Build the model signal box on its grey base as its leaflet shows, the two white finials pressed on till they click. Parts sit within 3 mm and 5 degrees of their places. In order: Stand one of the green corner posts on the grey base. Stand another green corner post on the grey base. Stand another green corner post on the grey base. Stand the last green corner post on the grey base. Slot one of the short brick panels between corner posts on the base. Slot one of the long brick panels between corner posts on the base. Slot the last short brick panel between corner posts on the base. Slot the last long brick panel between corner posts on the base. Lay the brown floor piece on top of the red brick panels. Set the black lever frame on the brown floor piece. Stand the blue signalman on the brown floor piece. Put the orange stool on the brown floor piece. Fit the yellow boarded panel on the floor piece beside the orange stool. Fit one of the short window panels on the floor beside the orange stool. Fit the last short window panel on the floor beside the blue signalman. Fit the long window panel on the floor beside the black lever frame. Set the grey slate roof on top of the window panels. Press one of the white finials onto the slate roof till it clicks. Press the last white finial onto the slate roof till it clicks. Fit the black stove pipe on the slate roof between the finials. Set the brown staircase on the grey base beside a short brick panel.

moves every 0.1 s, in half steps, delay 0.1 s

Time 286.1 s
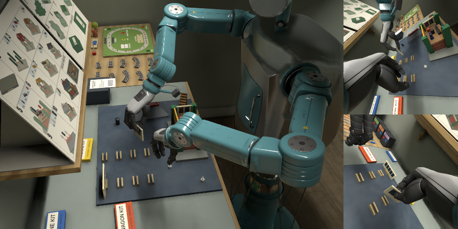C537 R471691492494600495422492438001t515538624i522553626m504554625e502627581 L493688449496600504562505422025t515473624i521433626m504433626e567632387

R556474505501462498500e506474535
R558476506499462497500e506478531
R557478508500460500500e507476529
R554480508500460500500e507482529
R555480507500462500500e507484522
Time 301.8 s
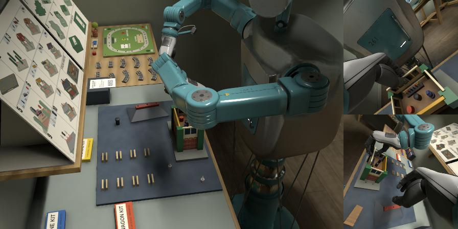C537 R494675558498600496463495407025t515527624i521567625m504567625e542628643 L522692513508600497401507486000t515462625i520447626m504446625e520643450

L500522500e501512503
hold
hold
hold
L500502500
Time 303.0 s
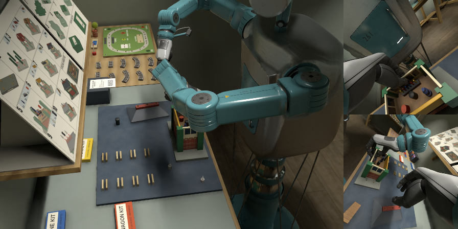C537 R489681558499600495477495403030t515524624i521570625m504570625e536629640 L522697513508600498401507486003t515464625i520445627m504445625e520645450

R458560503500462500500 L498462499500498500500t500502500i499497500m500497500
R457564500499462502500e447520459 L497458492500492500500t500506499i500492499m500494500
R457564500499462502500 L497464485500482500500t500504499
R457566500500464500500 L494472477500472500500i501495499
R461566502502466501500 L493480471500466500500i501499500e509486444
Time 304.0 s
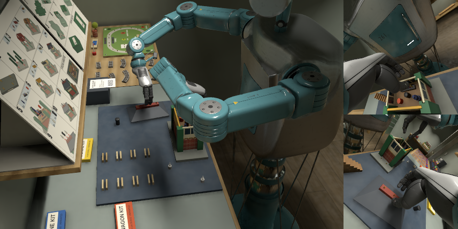C537 R472708558502600494528494404034t515522624i521571625m504571626e517641622 L519685504507600500414506449024t515473624i521434626m504434625e524640431

R500500500 L493496467502462501500
L491496466500462500500e530492443
L490494468500462500500e530488448
L491494470500462500500e533492450
L492496469500462500500e538494450
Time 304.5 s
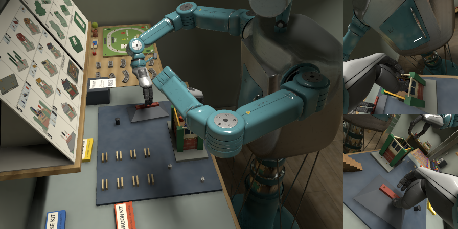C537 R472709558502600495528495404034t515522624i521571625m504571626e517642622 L517684495506600503438506422025t515473624i521433626m504433625e531638416

L492498469500462500500
L492498469500462500500
L492498469500462500500
L492498469501462503500
L492498469499462502500
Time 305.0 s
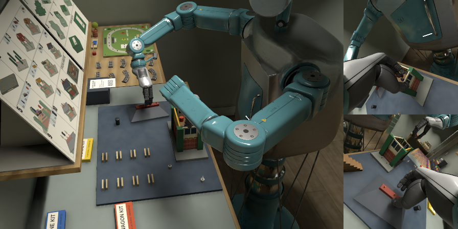C537 R472709558502600495528495404034t515522624i521571625m504571626e517641621 L515683486504600505472506404025t515473624i521433626m504433625e543637402

L492498469500462500500
L492500469500464500500
L492500469499464502500e541488470
L492500469499462502500e538486475
L492502469500462500500e541490474
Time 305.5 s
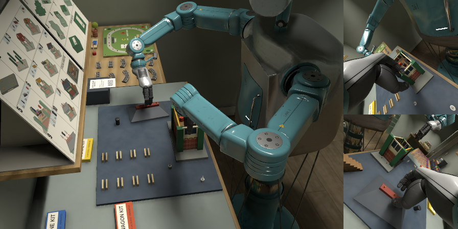C537 R472709558502600495528495404034t515522624i521571625m504571626e517641621 L512683479501600506502506400025t515473624i521433626m504433625e552635395

L494504469500462500500
L492502469500462500500
L492504469499462502500
L491506470499462502500
L493508471500462500500
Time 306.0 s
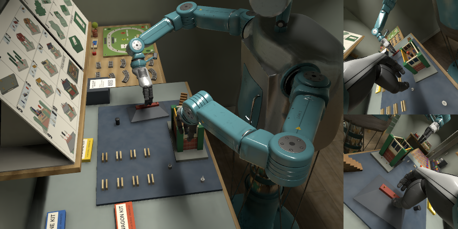C537 R472708558502600495528495404034t515522624i521571625m504571626e517641621 L510683470499600505537506407025t515473624i521433626m504433625e562634389

L493512471500464500500
L494518477498474499500
L497522485498482499500
L498516495
hold
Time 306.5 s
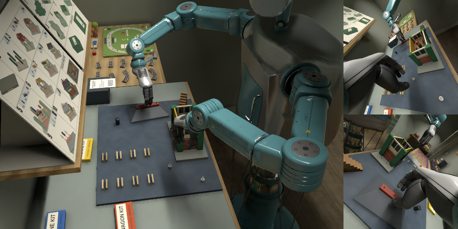C537 R472708558502600495528495404034t515522624i521571625m504571626e517641621 L508688464498600504562505421025t515473624i521433626m504433625e569635386

hold
L500500500
hold
R500512500
R499532502
R499538502t500505500i500495500m500494500
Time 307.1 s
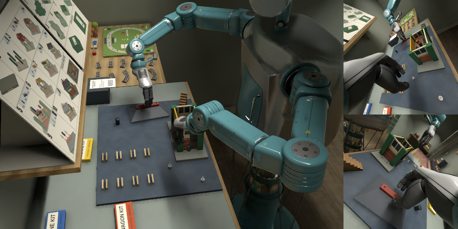C537 R472710558502600495528495404034t515522624i521571625m504571626e517642621 L508688464497600504562505421025t515473624i521433626m504433625e569635386

R498526499499500502500
hold
R500502500t500504500i500495500m500494500
Rt500504500i500495500m500494500
Ri500495500m500494500
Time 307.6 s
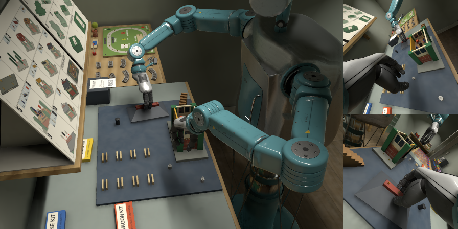C537 R472715558501600495528494404021t515528624i521565625m504563626e516645620 L508688464497600504562505421025t515473624i521433626m504433625e569635386

Rt500504500i500495500m500499499
Rt500501500i500495500
Rt500499500i500495500
Rt501505499i500497499m500497500
R500486500t501512497i500494497m501495499
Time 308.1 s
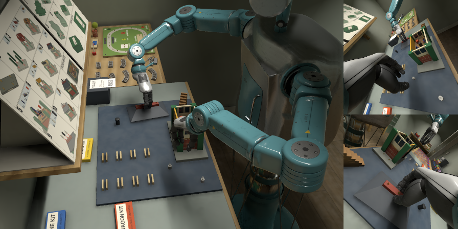C537 R472715558501600495528494404016t515529625i521559626m504561625e516645620 L508688464497600504562505421025t515473624i521433626m504433625e569635386

R501460498t502518494i499492496m501493498e501476507
R506430492500494500500t502516495e501462507
R517408482500484500500t501516495i499491497e500456504
R525402470500474500500t501515496i500490497m500493498e491458491
R531412462501466498500e487464482
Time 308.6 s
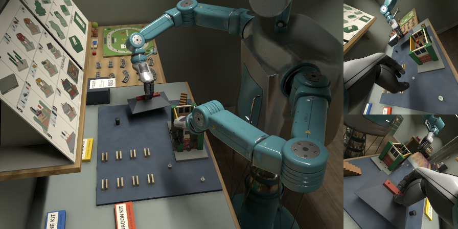C537 R474699556501600495535495407013t515532624i521560625m505560625e517638622 L508688464497600504562505421025t515473624i521433626m504433625e569635386

R536428458501462498500e481472472
R539444457500460500500e480478469
R537454456500460500500e478478464
R537464456501460498500
R538468454499460497500
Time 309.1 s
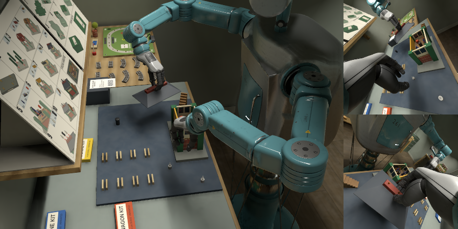C537 R484683545503600496565495424013t515531624i521559625m504559626e512630615 L508688464497600504562505421025t515473624i521433626m504433625e569635386

R537472456498462499500
R539476457500462500500
R539480457500460500500
R537484456500460500500e482488448
R537488456500462500500e483490446
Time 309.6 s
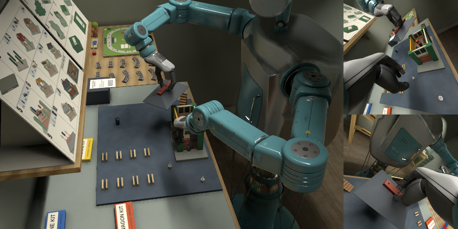C537 R495676532504600497590495456013t515531624i521559625m504559626e506627600 L508688464497600504562505421025t515473624i521433626m504433625e569635386

R539490457500462500500e483492441
R539494457501460498500e486498441
R537498456501460498500e490496438
R537502456498462499500
R537508456498462499500
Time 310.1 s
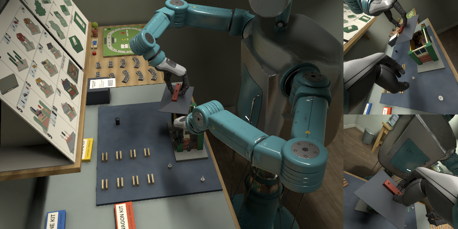C537 R505675521506600499599494491013t515531624i521559625m504559626e502626585 L508688464497600504562505421025t515473624i521433626m504433625e569635386

R538518459500462500500
R529528466500468500500
R519538476500480500500
R510534489500490500500
R504516497e499502493 L500500500
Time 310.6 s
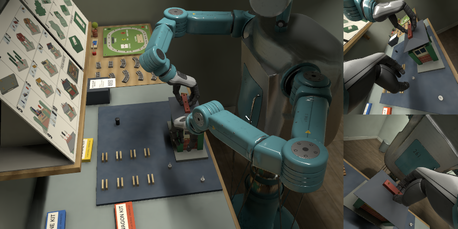C537 R512682513506600501599494514013t515531624i521559625m504559626e502631573 L508688464497600504562505421025t515473624i521433626m504433625e569635386

hold
hold
hold
hold
R503500499497500501500
R503500499493498501500
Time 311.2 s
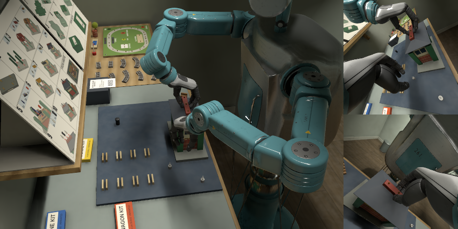C537 R512683513506600500599494515013t515531624i521559625m504559626e502630573 L508688464497600504562505421025t515473624i521433626m504433625e569635386

R502500501493498501500i499491497m500493496
R502500501493498501500
R502500501494500499500
R503500499494500499500
hold
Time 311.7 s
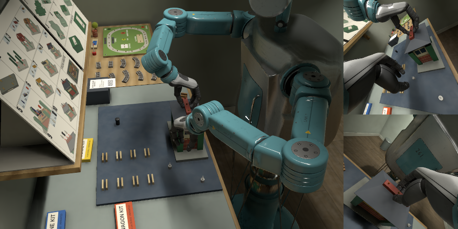C537 R512683513505600495599495516013t515531624i521559625m504559625e502631575 L508688464497600504562505421025t515473624i521433626m504433625e569635386

R502500501
hold
hold
hold
R500500500502498501500
R500500500504496505500
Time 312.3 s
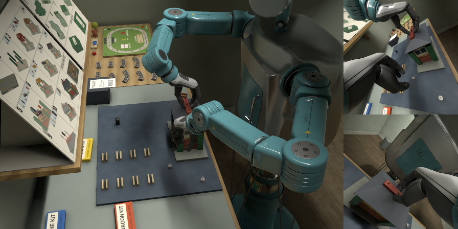C537 R513683513505600494598496517013t515531624i521559625m504559625e502631576 L508688464497600504562505421025t515473624i521433626m504433625e569635386

R501502498504496505500
R503502499505496503500
R502506501
R500510500
R500514500
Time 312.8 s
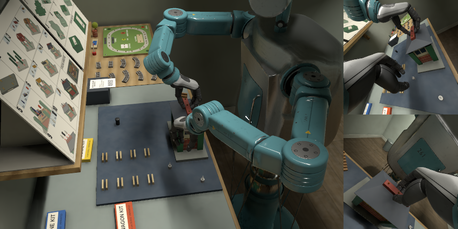C537 R513684513503600497598497519013t515531624i521559625m504559625e502631574 L508688464497600504562505421025t515473624i521433626m504433625e569635386

R500514500
R500510500
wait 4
R500502500t500508498i500496499m500497499
R500500500t500501500i500499500m500499500
Rt500499500i500501500m500501500
Rt500498500i500502500m500502500
Rt500498500i500502500m500502500
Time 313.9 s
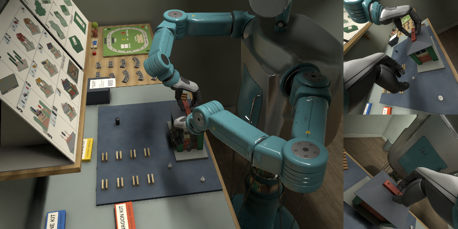C537 R513686513503600497598497519016t515529625i521561625m504560625e502632574 L508688464497600504562505421025t515473624i521433626m504433625e569635386

R500498500t500498500i500503500m500503500
R500480500t500494500i500508500m500508500
R500464500t500496500e502476501
R500472500
hold
Rm500501500
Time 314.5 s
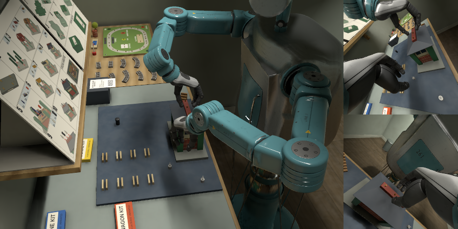C537 R513681513503600497598498519030t515524625i521569626m504568625e502629574 L508688464497600504562505421025t515473624i521433626m504433625e569635386

hold
hold
Rt500499500i500502500
Rt500492501i499511502m500493496
Rt500479501i497524501m501478478
Rt500469499i495531498m502477463
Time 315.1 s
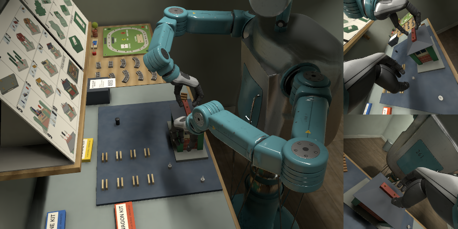C537 R513681513503600497598497519039t515517626i520580627m504560619e502629574 L508688464497600504562505421025t515473624i521433626m504433625e569635386

Rt500471497i495525496m502485459
Rm501496473
Rm500498488
Rm500498494
Ri500501500
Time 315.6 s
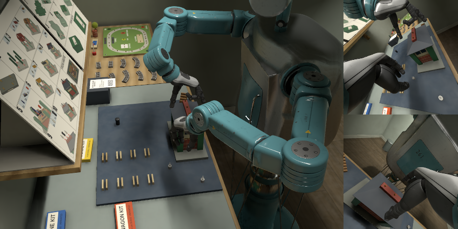C537 R513681513503600497598497519071t515488623i515605623m506544577e502629574 L508688464497600504562505421025t515473624i521433626m504433625e569635386

hold
hold
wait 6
R501498498t500502501i500497501 L501498498
R503488490500506500500t500512502i500488502 L503486486
R505480478500516500500t500517502i500483502 L505472469
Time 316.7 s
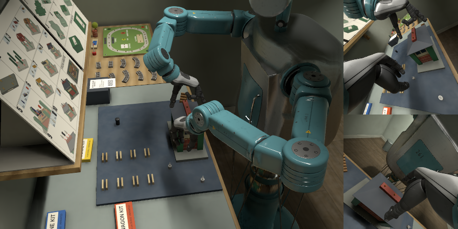C537 R513680512503600497598497518067t515490624i515602625m506543575e502629573 L509687462498600504562505421025t515473624i521433626m504433625e570635386

R509482462500528500500t500514501i500485501 L508460446
R511492449502534501500t500510500i500489500 L511454427
R511502445502538501500t500509500i500489500e501496480 L512456418502498501500
R511508445500540500500t500511500i500489500e501498485 L512462422
R511512445500540500500t500510500i500489500e502500488 L508478441
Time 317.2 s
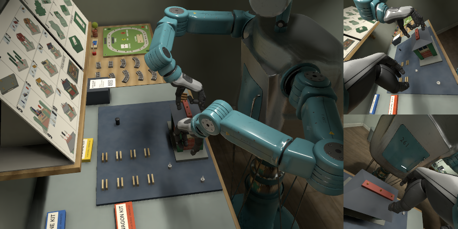C537 R515679501502600497600498491039t515508625i515582626m506543575e502627570 L511677446497600505562506422025t515473624i521433626m504433625e582633383

R511514445500538500500t500509500i500488500e502502483 L506494463
R510518447500538500500t500508500i500492500e501504480 L503504481
R510520447498538499500t500509500i500494500e501506485
R513522446498538499500t500500499i500497499e502506483
R513524446500538500500t501505498i501491498m500501498e503504481 L499500502
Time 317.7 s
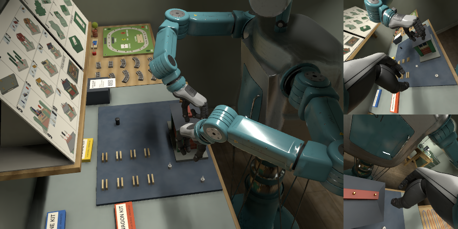C537 R518683487501600497590497457019t515522625i516569626m506543575e503628565 L512675439497600505562506422025t515473624i521433626m504433625e589633382

R511528445500540500500t500504500i500498500m500501500e504502480
R511530445500540500500t500506499i500496499m500500499e505502478
R510534447498538499500t500510498i500493498m500500497e505504473
R513538446498538499500t500501500i499501500m500500501e505516473
R510546447500538500500t500502500i500499500m500500501e506528472
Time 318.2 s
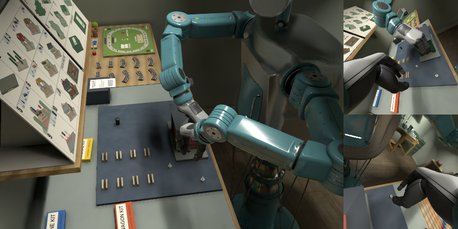C537 R522692470501600497567497425007t515530623i516561624m506543572e504630557 L512676440497600505562506422025t515473624i521433626m504433625e589633382

R512554447500538500500t500497502i499506502e508538472
R512568447500538500500t500498501e511554470
R509576453498534499500e513566471
R505572469498522499500e513566480
R503558486500512500500e511558492
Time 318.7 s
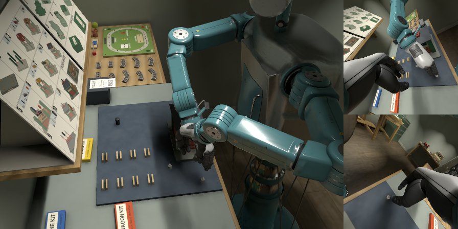C537 R524710458502600497542497409013t515527624i515567626m506543574e507644550 L512676439497600505562506422025t515473624i521433626m504433625e589633382

R502534496
R500512500
hold
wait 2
R498516499e505522503
R496532500e509542505
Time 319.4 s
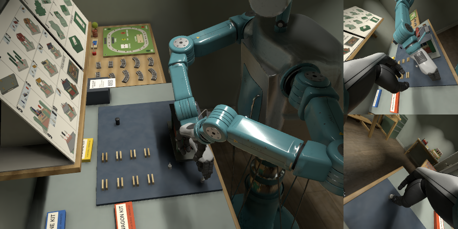C537 R524714458501600497540497408013t515527624i515567626m506543574e508650549 L512675440497600505562506422025t515473624i521433626m504433625e589633382

R497536501e512550507
R500530500t500504500i500496500e512542504
R500522500t500506500i500494500e510530503
R500512500t500506500i500494500e507520504
R500504500t500505500i501493500
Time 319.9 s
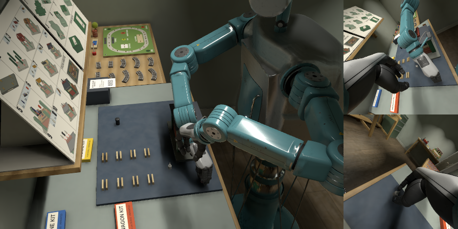C537 R524721458501600497540497408009t515530625i515564626m506543574e511659550 L512676440497600505562506422025t515473624i521433626m504433625e589633382

Rt500505500i501493500
Rt500505500i501493500
Rt500502499i500497499
Rt501505498i501494497m500500499
Rt501509497i502490496m500500497
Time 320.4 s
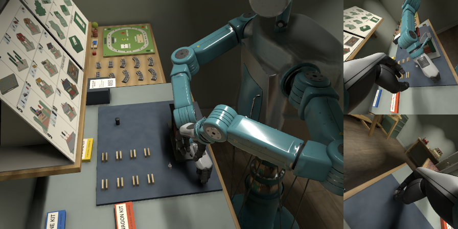C537 R524722458501600497540497408002t515534625i516558627m506543574e511660550 L512675440497600505562506422025t515473624i521433626m504433625e589633382

Rt501511496i502490496
Rm500500497
Ri501490497m500500497
R500496500t501510497m500500497
R499474502t501506499i501493498m500500497e497502510
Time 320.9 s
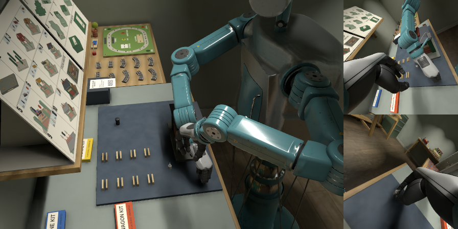C537 R524722458501600497540497408000t515535624i516557626m506544570e511660550 L512676440497600505562506422025t515473624i521433626m504433625e589633382

R498448508498502499500t501504499i501495498m500500497e492502519
R494424524498508499500m500500497e481482535
R489408542500514500500
R487406559502520501500t500506498 L500500500
R484412569500522500500t500507498i500494498
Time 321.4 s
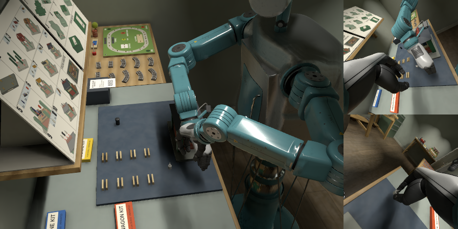C537 R523707462501600496535496406001t516534624i516557625m506544566e507656557 L512675440497600505562506422025t515473624i521433626m504433625e589633382

R482418577500524500500t500508498i501492498m500501499
R482424581501526498500t500509497i501491497m500501498
R480430585501528498500t501510497i502490496
R480436589501530498500t501511497i502489496
R478448593501532498500m500500499
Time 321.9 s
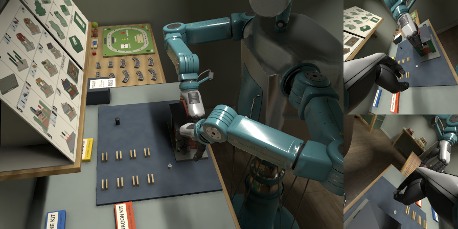C537 R518685483500600496512496401001t515535624i516557625m506545564e502645579 L512675439497600505562506422025t515473624i521433626m504433625e589633382

R479462591502530501500e513470591
R484490569502522501500e515484567
R490516540501512498500e513502541
R496518516501506498500t501508497i501491497m500500499e506508519
R498508504t501505498i501494498
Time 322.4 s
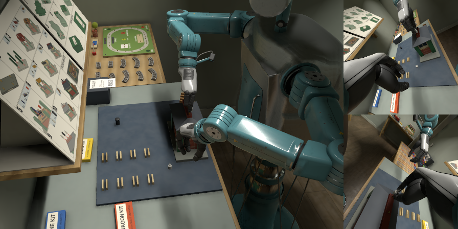C537 R514679503499600496490496401000t515535624i516557625m506545563e505640600 L512675439497600505562506422025t515473624i521433626m504433625e589633382

Rt501504499i501495499m500500501
Rm500500502
Rm500499503
hold
hold
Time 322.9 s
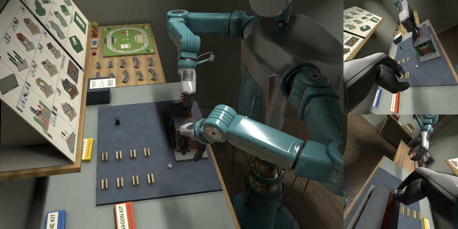C537 R514680503499600496489496401001t515535624i516557626m506544565e505640600 L512675439497600505562506422025t515473624i521433626m504433625e589633382

R498502499502500501500
R496504500504500500500
R496508500
R498510499
R500512500
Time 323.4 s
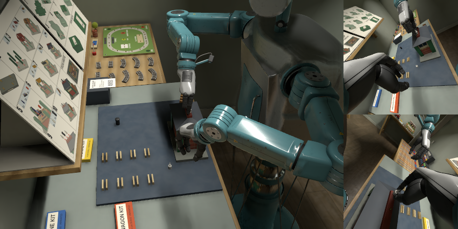C537 R513681503499600499489498401001t515535624i516557626m506544566e505640599 L512675439497600505562506422025t515473624i521433626m504433625e589633382

R500512500
R500508500
Rm500500501
Rt501507498i500493498m500501500
Rt501508498i501492497m500501499
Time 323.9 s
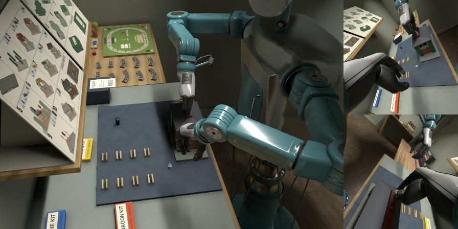C537 R513683503499600498489498401001t515534624i516557626m506544566e505642599 L512675440497600505562506422025t515473624i521433626m504433625e589633382

Rt501509497i501491497m500501498
Rt502510497m500500498
Rt502512496i502490496m500500498
hold
Rt501511497
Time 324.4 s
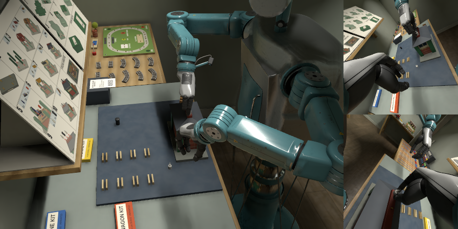C537 R513683503499600498489498401000t516535624i516556625m506545564e505642599 L512675439497600505562506422025t515473624i521433626m504433625e589633382

hold
hold
hold
Rt501505499i501495499
Rt501500500i500500501
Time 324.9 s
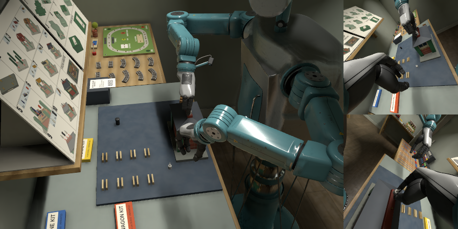C537 R513683503499600498489498401000t516535624i517556625m506545563e505642599 L512675439497600505562506422025t515473624i521433626m504433625e589633382

Rt500499500i500501500
Rt500498500i500501499
Rt500498500i500502499
Rt500497500i499503500
R500500500t500494500i499506500m500498503
Rt500493500m500498505
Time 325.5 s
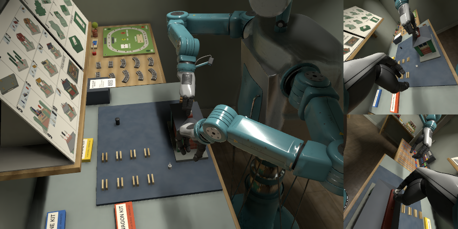C537 R513683503499600498489498401004t516533624i516559625m506545563e505642599 L512675439497600505562506422025t515473624i521433626m504433625e589633382

Rt499493500i499504500m500499507
Rt499495500
Rm500500503
Rt500500501m500500502
Rt500502500m500500502
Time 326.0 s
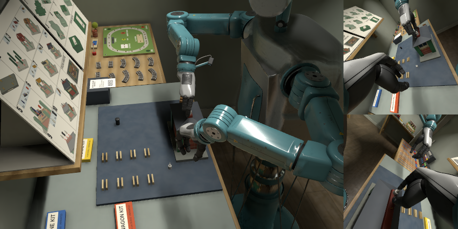C537 R513683503499600498489498401013t515525624i515565625m506543571e505642599 L512675439497600505562506422025t515473624i521433626m504433625e589633382

Rm500500502
Rt500503500m500500502
R500500500m500500502
R504492500497500501500t500501500m500501502
R506484501
R504484500497500501500t500501500
R502490501498500499500
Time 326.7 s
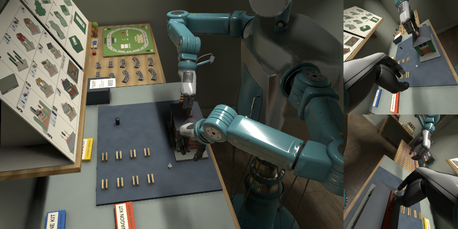C537 R514681503499600497489497401011t515528624i515564625m507543574e505641599 L512675439497600505562506422025t515473624i521433626m504433625e589633382

hold
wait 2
Rt500505500i500495500
hold
Rt500505500i501495500
Rt500505500i501495500
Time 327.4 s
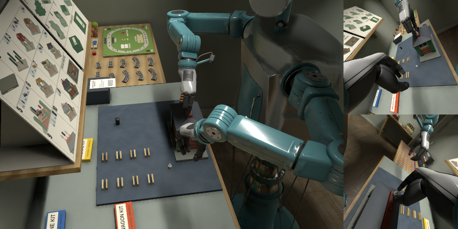C537 R514680503499600497489496401005t515532625i515561626m506544574e505641600 L512675439497600505562506422025t515473624i521433626m504433625e589633382

Rt500505500i501495500
Rt500505500i500495500
Rt500503500i500496500
Rt500504498i500496498m500500499
Rt501508497i502492497m500500497
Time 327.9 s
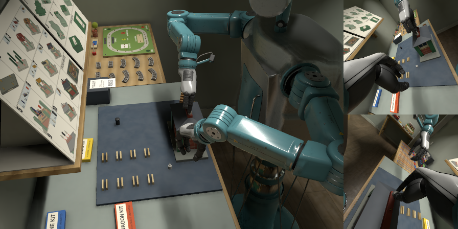C537 R514680503499600497489496401000t515537625i516556626m506544574e505641600 L512675439497600505562506422025t515473624i521433626m504433625e589633382

Rt501509496i502491496
Rt501510497m500500497
Rt501507498i501493498m500500497
Rt500504499i500496499m500500497
Rm500500497
